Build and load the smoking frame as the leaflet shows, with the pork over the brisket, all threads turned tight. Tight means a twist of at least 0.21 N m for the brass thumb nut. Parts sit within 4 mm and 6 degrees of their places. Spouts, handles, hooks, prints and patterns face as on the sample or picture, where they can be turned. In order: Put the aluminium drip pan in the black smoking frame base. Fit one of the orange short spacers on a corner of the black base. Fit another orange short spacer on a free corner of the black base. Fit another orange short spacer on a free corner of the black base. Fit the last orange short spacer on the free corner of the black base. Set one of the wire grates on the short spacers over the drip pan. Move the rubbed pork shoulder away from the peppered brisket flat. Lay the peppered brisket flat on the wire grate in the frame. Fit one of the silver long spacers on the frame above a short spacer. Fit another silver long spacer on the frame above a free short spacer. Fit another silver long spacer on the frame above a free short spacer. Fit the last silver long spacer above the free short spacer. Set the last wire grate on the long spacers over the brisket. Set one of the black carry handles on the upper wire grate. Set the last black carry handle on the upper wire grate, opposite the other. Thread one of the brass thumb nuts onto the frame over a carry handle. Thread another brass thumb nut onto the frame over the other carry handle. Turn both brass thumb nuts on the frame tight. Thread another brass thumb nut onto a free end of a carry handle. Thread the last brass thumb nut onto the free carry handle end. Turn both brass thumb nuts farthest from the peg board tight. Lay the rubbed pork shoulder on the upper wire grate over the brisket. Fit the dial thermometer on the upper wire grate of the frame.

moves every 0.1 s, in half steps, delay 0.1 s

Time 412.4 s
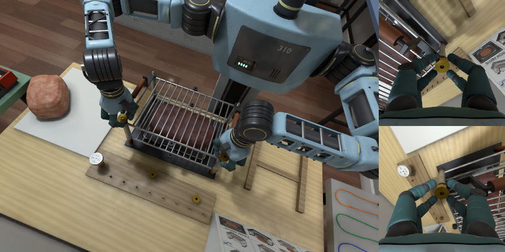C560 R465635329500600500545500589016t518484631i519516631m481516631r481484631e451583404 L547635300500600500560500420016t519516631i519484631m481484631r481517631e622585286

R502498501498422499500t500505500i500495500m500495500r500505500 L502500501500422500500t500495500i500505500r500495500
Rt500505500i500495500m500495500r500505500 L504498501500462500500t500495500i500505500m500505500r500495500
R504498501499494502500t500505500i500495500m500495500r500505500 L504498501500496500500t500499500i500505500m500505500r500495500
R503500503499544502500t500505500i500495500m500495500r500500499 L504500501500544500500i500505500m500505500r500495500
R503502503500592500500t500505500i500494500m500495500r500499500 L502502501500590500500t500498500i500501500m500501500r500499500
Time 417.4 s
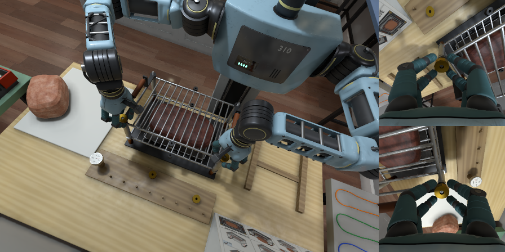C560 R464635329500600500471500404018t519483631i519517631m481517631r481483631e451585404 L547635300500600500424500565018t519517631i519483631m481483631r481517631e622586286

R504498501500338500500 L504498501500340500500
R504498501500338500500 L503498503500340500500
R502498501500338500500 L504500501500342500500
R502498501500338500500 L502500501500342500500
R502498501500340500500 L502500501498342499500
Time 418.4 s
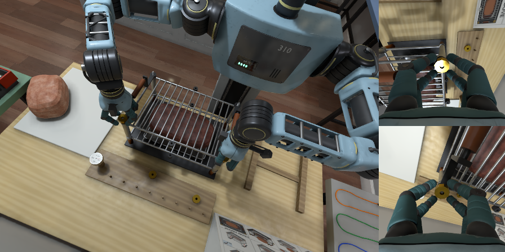C560 R465635329500600500597500526018t519483631i519517631m481517631r481483631e451585404 L547635300501600500481500402018t519517631i519483631m481483631r481517631e622587286

R503500503500338500500 L502500501500340500500
R503498503500338500500 L504498501500342500500
R504498501498346499500t500506500i500495500m500495500r500505500 L504498501500348500500t500495500i500505500m500505500r500495500
R504498501498380499500 L504498501500382500500
R502498501498422499500t500506500i500495500m500495500r500505500 L504500501500424500500t500495500i500505500m500505500r500495500
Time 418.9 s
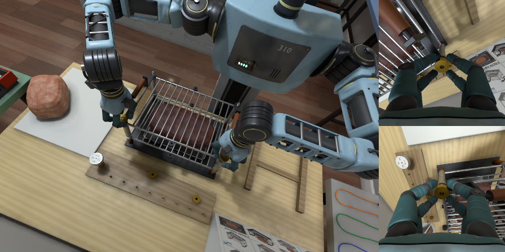C560 R465635329500600500529500596010t519487631i519514631m481514631r481486631e451585404 L547635300501600500572500431011t519513631i519486631m481486631r481514631e622588286

R502498501499462502500t500506500i500495500m500495500r500505500 Lt500495500i500505500m500505500r500495500
R502498501499496502500t500506500i500495500m500495500r500505500 L501500503500496500500t500497500i500505500m500505500r500495500
R504500501500544500500t500506500i500495500m500495500r500505500 L501500503500542500500t500500499i500505500m500500499r500495500
R503502503500592500500i500495500m500494500r500506500 L501502503500590500500i500501500m500499500r500498500
R503502503500630500500i500494500m500494500r500506500 L502502501500628500500t500495499i500505498m500506498r500495498
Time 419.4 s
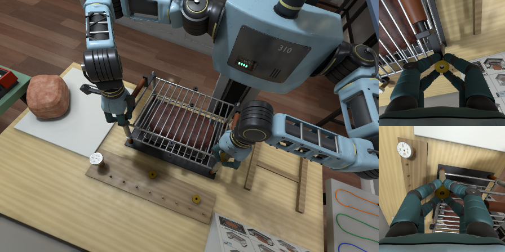C560 R465635329500600500531500595000t519493632i519509632m481510632r481490632e451585404 L547635300501600501571500430005t519512631i519490632m481488631r481510632e622588286

R501502503500650500500t500506497i500494497m500494497r500506497 L502502501499648502500t500491498i500509496m500512496r500491496
R502502501500660500500t500508496i500491495m500490495r500510495 L502500501500656500500t500489497i500513494m500515494r500487494
R502502501500662500500t500509495i500488494m500488494r500513494 L501500503500660500500t499491496i500513494
R502500501502664501500t499510495i500485493m500485493r500515493 L501500503500660500500
R502500501500664500500 L503500503500662500500m500510495r500490495
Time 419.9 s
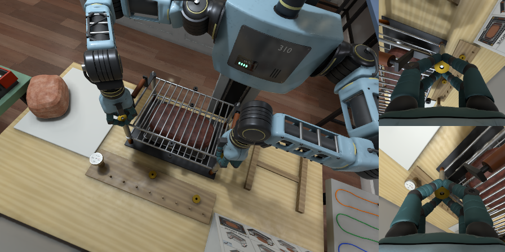C560 R465636329500600500597500524000t519495631i519508631m481507631r481494631e451585404 L547636300501600500479500402000t519506630i519493631m481493630r481507630e622587286

R502500501500664500500 L504498501502662501500
R501498503500664500500 L504498501500662500500
R501498503500664500500e499494497 L502498501500662500500e501496498
R501498503500664500500 L501498503500660500500
R501498503500664500500 L501498503500660500500
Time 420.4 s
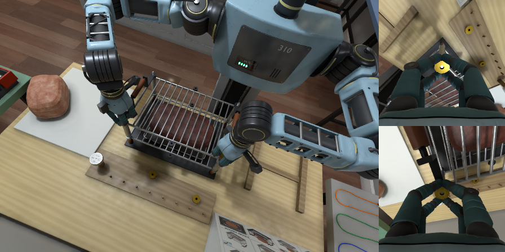C560 R465636329500600500567500426000t519496631i519506631m481506631r481495631e451585404 L547636300501600500404501470000t519506630i519493630m481494630r481507630e622586286

R501500503500664500500 L503498503502660501500
R501500503500664500500 L504498501502662501500
R501498503500664500500 L504500501502662501500
R501498503500664500500 L504500501500662500500
R501498503500664500500 L502498501500662500500
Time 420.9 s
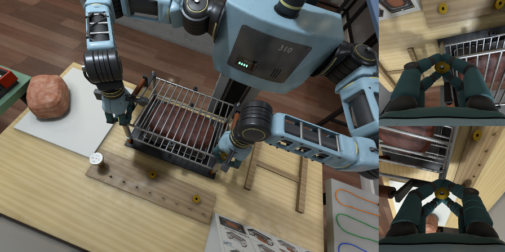C560 R465636329500600500467500406000t519496631i519506631m481506631r481495631e451585404 L547636300501600500427501569000t519506630i519493630m481494630r481507630e622586286

R501500503500664500500 L504498501500662500500
R501500503500664500500 L504498501502662501500
R501498503500664500500 L504500501502662501500
R501498503502664501500 L502500501502660501500
R501498503502664501500 L502498501500660500500
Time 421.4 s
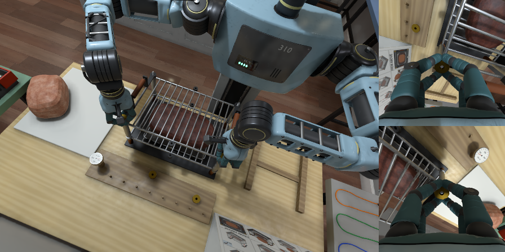C560 R465636329501600500401501484000t519496631i519506631m481506631r481494631e451585404 L547636300500600500525500597000t519506630i519493630m481494630r481507630e622585286

R501500503501664503500 L502498501500660500500
R501500503499664502500 L504498501500662500500
R503500503499656502500 L504500501500654500500
R501498503500616500500 L502500501500616500500
R501498503500570500500
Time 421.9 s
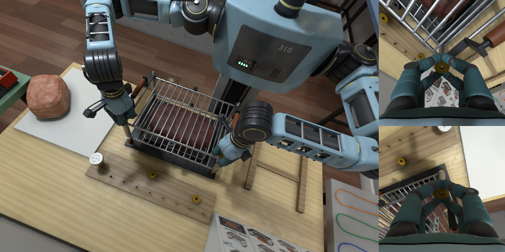C560 R465636329500600500435500576000t519496631i519506631m481506631r481494631e451585405 L547636300500600500595500531000t519506630i519493630m481494630r481507630e623585286

hold
hold
hold
L504498501
Rm500488494r500512494 Li500510495
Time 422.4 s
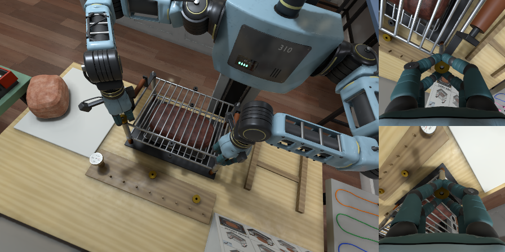C560 R465636329500600500447500585000t519496631i519506631m481506631r481494631e451585405 L547636300500600500598500518000t519506630i519493630m481494630r481507630e622585286

R502498501500496500500t499504497i500493496m500493496r500507496 L504498501500496500500t500498499i500506497m500505498r500495497
R502496501500484500500t499494499i500503499m500503499r500497499 L502496501500486500500t500505500i500497499m500496500r500503499
R502496501500446500500t499488500i500510500m500510500r500490500 L502496501500448500500t500510501i500491501m500490501r500509501
R502496501500402500500t499488501i500511501m500511501r500490501 L502496501500404500500t499510501i500490501m500490501r500510501
R502496501500366500500t500490501i500511501m500511501r500490501 L504498501500368500500t499509501i500490501m500490501r500509501
R502498501500348500500t500496500i500505500r500495500 L504500501500352500500t500503501i500496501m500496501r500504501
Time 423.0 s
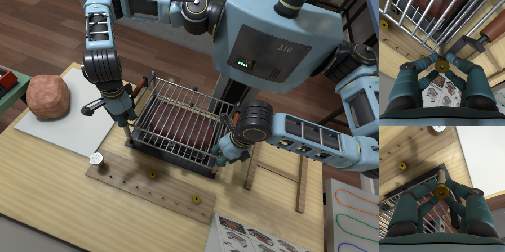C560 R464636329501600500413500549020t518482631i519518631m481517631r481483631e451586404 L547636300500600500579500562020t518518631i519482631m481483631r481517631e622585286

R502500501500342500500t501500500i500501500m500502500r500498500 L504500501500344500500i500499500m500499500
R503500503500340500500t500502500i500499500m500499500r500501500 L503498503500342500500t500499500i500501500
R503498503498338499500r500501500 L503498503497342501500r500499500
R503498503498338499500 L501498503497342501500
R502498501498338499500 L501500503497342501500
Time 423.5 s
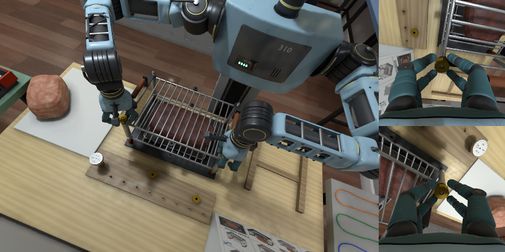C560 R464636329500600500409501458018t519483631i519517631m481517631r481483631e451586404 L547636300500600500498500600019t518517631i519483631m481483631r481517631e622585286

R502498501500340500500 L502500501500342500500
R502498501500340500500 L502500501500342500500
R502498501500340500500 L502498501500342500500
R502498501500338500500 L504498501498340499500
R502498501500338500500 L504498501498340499500
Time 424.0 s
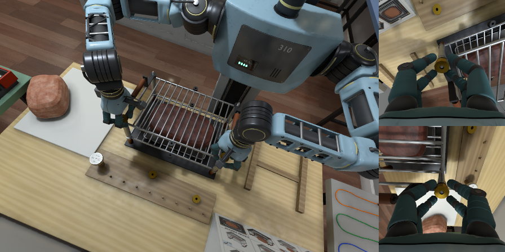C560 R464636329500600500492500400018t519483631i519517631m481517631r481483631e451586404 L547636300501600500412501548019t518517631i519483631m481483631r481517631e622586286

R504498501500338500500 L504500501498340499500
R504498501500338500500 L502500501499342502500
R504500501500338500500 L501500503499342502500
R504500501500340500500 L501498503500342500500
R504500501500340500500 L501498503500342500500
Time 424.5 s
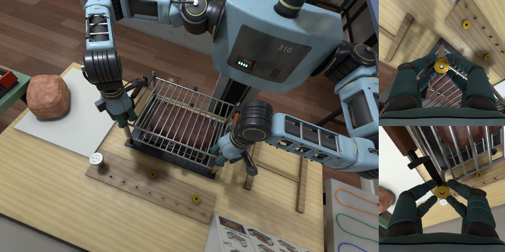C560 R464636329500600500583500445018t519483631i519517631m481517631r481483631e451586404 L547636300500600500414500449019t518517631i519483631m481483631r481517631e622587286

R504498501500340500500 L502498501500342500500
R502498501498338499500e497494501 L502500501500342500500
R502498501498338499500 L504500501500340500500
R502498501500338500500 L504500501500340500500
R503498503500338500500 L504500501498340499500
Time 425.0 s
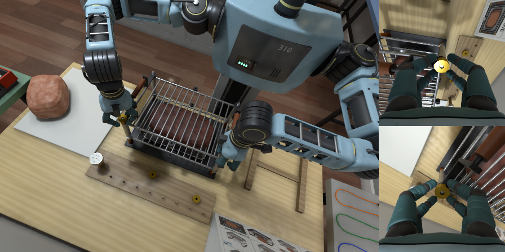C560 R464636329500600500589500545018t519483631i519517631m481517631r481483631e451586404 L547636300500600500502500400019t518517631i519483631m481483631r481517631e622588286

R503498503500338500500 L502498501498342499500
R503498503500346500500t500505500i500495500m500495500r500505500 L502498501500348500500t500495500i500505500m500505500r500494500
R501498503498380499500 L502498501500382500500
R502498501498422499500t500505500i500495500m500495500r500505500 L504500501500422500500t500495500i500505500m500505500r500494500
Rt500505500i500495500m500495500r500505500 L504500501500464500500t500495500i500505500m500505500r500494500
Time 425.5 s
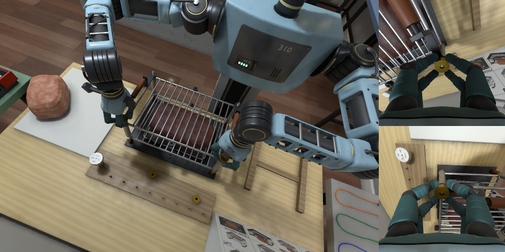C560 R464636329501600500519500598009t519488631i519513631m481513631r481487631e451586404 L547636300501600500579500438010t518513631i519487631m481487631r481512631e622589287

R502498501499496502500t500505500i500495500m500495500r500505500 L502500501500496500500t500499500i500505500m500505500r500494500
R502500501499544502500t500505500i500495500m500495500r500505500 L502500501500544500500i500505500m500505500r500494500
R502502501499592502500t500505500i500495500m500494500r500506500 L502502501500590500500i500500499m500506500r500499500
R502502501500630500500t500501499i500498499m500497499r500502499 L502502501500628500500i500500499m500506499r500500499
R502502501500650500500t500505498i500493497m500491496r500508497 L502502501502648501500t500496499i500506498m500504498r500494497
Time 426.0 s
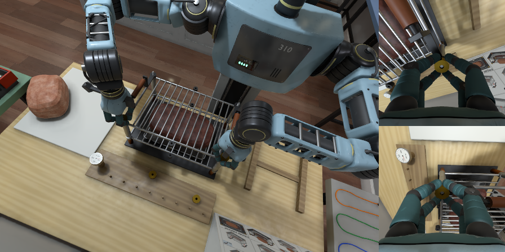C560 R464636329500600500547500588000t519493632i519509632m481510632r481492632e451586404 L547636300501600500558500418007t519512631i519489631m481492632r481509632e622589287

R502502501500660500500t500509496i500488494m500486493r500513494 L502502501502656501500t500493497i500512496m500507496r500487495
R502500501500662500500t500510496i500485494m500484493r500515493 L504500501500660500500t500490496i500516494m500511494r500483493
R504500501500664500500i500486494 L503500503500660500500m500512494r500486493
R502500501500664500500 L504500501500660500500
R502500501500664500500 L502498501500660500500r500487493
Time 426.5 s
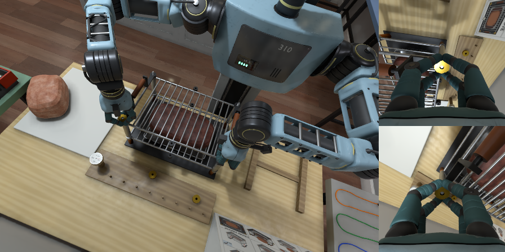C560 R464636329500600500600500503000t519495631i519506631m481507631r481494631e451586404 L547636300501600500459500409000t519507630i519493631m481493630r481505631e622588286

R502498501500664500500 L502498501500662500500i500512494
R502498501500664500500 L502498501500662500500r500487494
R502500501500664500500 L502500501502662501500
R502500501500664500500e497496495 L502500501502662501500
R502500501500664500500 L504500501502662501500
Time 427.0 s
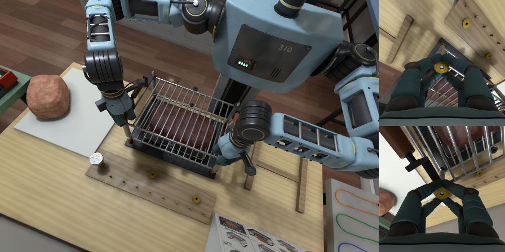C560 R465636329500600500550500413000t519495631i519506631m481506631r481494631e451586404 L547636300501600500400501491000t519507630i519493631m481493630r481505631e622587286

R502498501500664500500 L504498501500662500500
R501498503500664500500 L502498501500662500500
R501498503500664500500 L502498501500660500500
R501500503500664500500 L502500501502660501500
R501500503500664500500 L502500501502660501500
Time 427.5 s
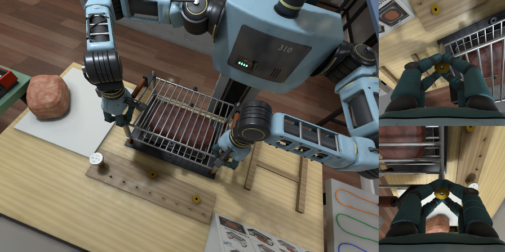C560 R465636329500600501447501415000t519495631i519506631m481506631r481494631e451586404 L547636300501600499444501583000t519507630i519493631m481493630r481505631e622586286

R502500501500664500500 L502500501502662501500
R502500501500664500500 L502498501500662500500
R502500501499664502500 L502498501500662500500
R502498501499664502500 L502500501500662500500
R502498501499664502500 L502500501502662501500
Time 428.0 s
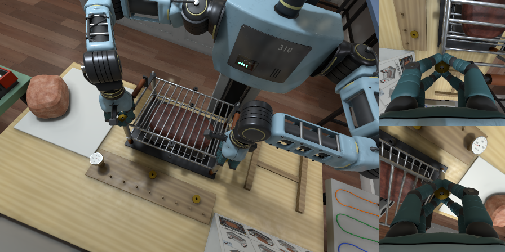C560 R465636329500600500400500506000t519495631i519506631m481506631r481494631e451586404 L547636300500600499545500590000t519507630i519494630m481493630r481505631e622585286

R502500501500664500500 L502500501502662501500
R502500501500656500500 L502500501502654501500
R502500501500616500500 L502498501500614500500
R502498501500570500500 L502498501500568500500
hold
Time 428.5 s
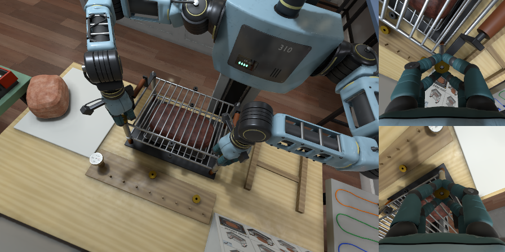C560 R465636329500600500443500582000t519495631i519506631m481506631r481494631e451586404 L547636300500600500598500522000t519507630i519494630m481493630r481505631e622585286

hold
hold
hold
R501498503500496500500r500512494 L504498501500496500500
R503496503500486500500t499503498i500493496m500493496r500507496 L504496501500486500500t500498499i500507497m500507497r500492496
R503496503500446500500t499494500i500503499m500503499r500497499 L504496501500446500500t500505500i500497499m500497499r500503498
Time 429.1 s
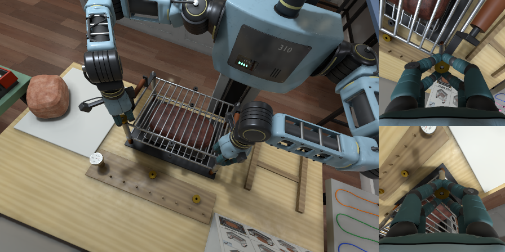C560 R465636329500600500446500584000t519495631i519506631m481506631r481494631e451586404 L547636300500600500598500518000t519507630i519493631m481493630r481505631e623585286

R503496503500402500500t499489500i500510500m500510500r500490500 L504496501500404500500t499509501i500490500m500491500r500511500
R503496503500366500500t499489500i500511500m500511500r500490500 L504496501500368500500t499509501i500489500m500490500r500512500
R503496503500348500500t500490501i500511501m500511501r500490501 L504496501500352500500t499508501i500490501m500491501r500511501
R502498501500342500500i500505501m500506501r500495501 L504500501500344500500t500503501m500496501r500505501
R502498501500340500500t500499500i500501500m500501500r500499500 L501500503498342499500i500499500r500501500
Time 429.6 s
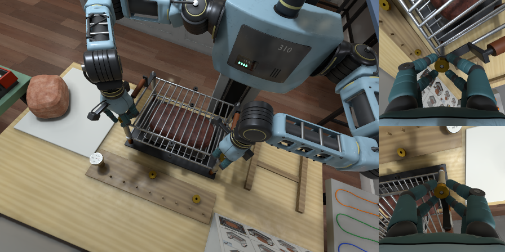C560 R465636329500600500405500530019t519482631i519517631m481517631r481483631e451586404 L547636300500600500565500576019t518518631i519483631m481483631r481518631e623585286

R502498501500340500500t500502500i500499500e497496497 L501500503498342499500t500499500i500501500r500499500
R501498503498340499500 L501498503497342501500
R501498503498338499500 L504498501497342501500
R502498501498338499500 L504498501499342502500
R502498501500338500500 L504500501499340502500
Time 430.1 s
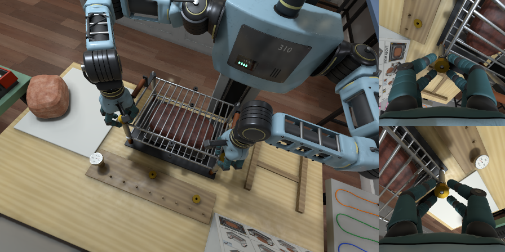C560 R464636329500600500427500432018t519483631i519517631m481518631r481482631e451585405 L547636300500600499467501594019t518518631i519483631m481482631r481517631e622586286

R502500501500338500500 L502500501500340500500
R502500501500340500500 L501500503500340500500
R504500501500340500500 L501500503500342500500
R504498501500340500500 L503498503500342500500
R504498501500338500500 L504498501500342500500
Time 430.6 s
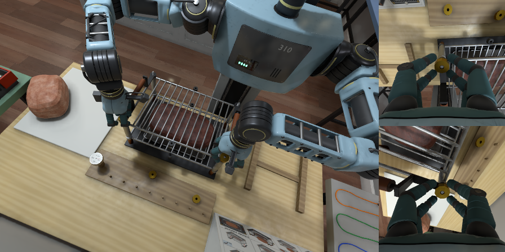C560 R464636329500600500523500403018t519483631i519517631m481518631r481482631e451586404 L547636300500600500402500519019t518518631i519483631m481482631r481517631e622587286

R504498501500338500500 L504498501500342500500
R502498501498338499500 L502500501498342499500e496500501
R502498501498338499500 L502500501498342499500
R502498501498338499500 L502500501500342500500
R504498501499340502500 L502498501500340500500
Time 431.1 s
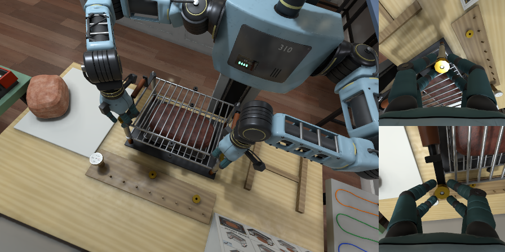C560 R464636329501600500596499473018t519483631i519517631m481518631r481482631e451586404 L547636300501600500434500425019t518518631i519483631m481482631r481517631e622587286

R504498501499340502500 L502498501500340500500
R504498501499340502500 L502498501500340500500
R503498503500338500500 L502500501500342500500
R503498503500338500500 L502500501500342500500
R503498503500344500500t500505500i500495500m500495500r500505500 L504500501500348500500t500495500i500504500m500505500r500495500
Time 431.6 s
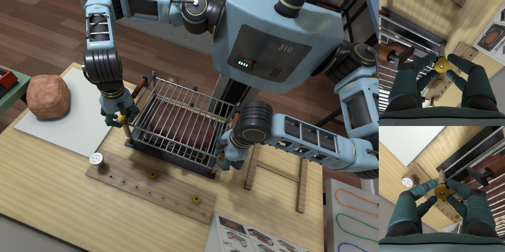C560 R465636329500600500563500578018t519483631i519517631m481518631r481482631e451586404 L547636300501600500542500409019t518518631i519483631m481482631r481517631e622589287

R502498501500380500500 L504500501500382500500
R502498501500422500500t500505500m500495500r500505500 L504500501500422500500t500495500i500504500m500505500r500495500
Rt500505500i500495500m500495500r500505500 L504498501500464500500t500495500i500504500m500506500r500495500
R502500501500496500500t500505500i500495500m500495500r500505500 L502498501500496500500t500495500i500504500m500505500r500495500
R503500503500544500500t500505500i500495500m500495500r500505500 L501500503500544500500t501500500i500504500m500501500r500495500
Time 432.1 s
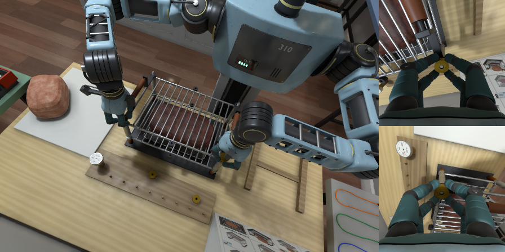C560 R465636329500600500514500599005t519490631i519511631m481511631r481488631e451586404 L547636300500600500582500443008t518512631i519488631m481488632r481511631e622590287

R503502503500592500500t500505500i500495500m500495500r500506500 L501502503500590500500t500501499i500499500r500495500
R503502503500630500500i500495500m500494500r500506500 L501502503500626500500t500496499i500503499m500504498r500498499
R502502501500650500500t500504498i500495498m500495498r500506498 L503502503500648500500t500492498i500507497m500509497r500494497
R502502501500660500500t500508497i500490496m500489496r500511495 L503500503500656500500t500490496i500513494m500514494r500489494
R502502501500662500500t500511495i500485493m500485493r500516492 L503500503500660500500t500491496i500514494m500514494r500487493
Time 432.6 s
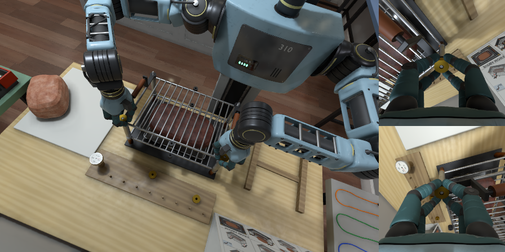C560 R465636329500600500571500570000t519493632i519508632m481508632r481491632e451586404 L547636300501600500531500405004t519509631i519489631m481491631r481509631e622589287

R501500503500664500500t500511495m500485493 L503500503500660500500m500512495r500487494
R501500503502664501500e499496497 L504498501500662500500e501496498
R501500503502664501500 L504498501500662500500m500509496
R501500503502664501500 L504498501500662500500
R501500503500664500500 L504498501500660500500
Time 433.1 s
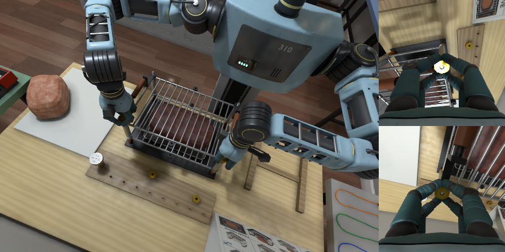C560 R464636329500600500596500471000t519495631i519507631m481507631r481494631e451586404 L547636300501600500432501426000t519506630i519492630m481494630r481506630e622588286

R501500503500664500500 L504498501500660500500
R501500503500664500500 L504498501500660500500
R501500503502664501500 L504498501500662500500
R501500503502664501500 L502498501502662501500t499495498r500488494
R501500503500664500500 L502498501502662501500
